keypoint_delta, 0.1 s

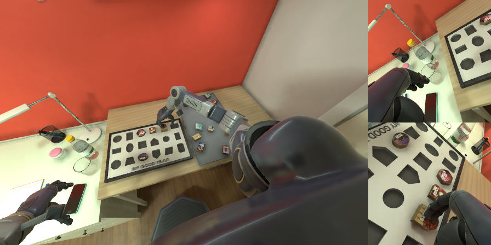R -105 619 469, 13 99 4, -95 13 -28, 46, tips 15 16 124, 24 77 125, 7 77 125, -10 40 62, -21 39 56. L -385 487 42, 0 100 0, 51 0 -86, 96, tips 15 12 123, 21 -106 124, 4 -106 125, -13 -107 122, -28 -104 102. Base. Head -31 52. Camera 673, 0 79 62, 100 0 0

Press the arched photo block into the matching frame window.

R501512500496499499505499502t500500500i500500500m500500500r500501502l500501501 L500500500 B500500500
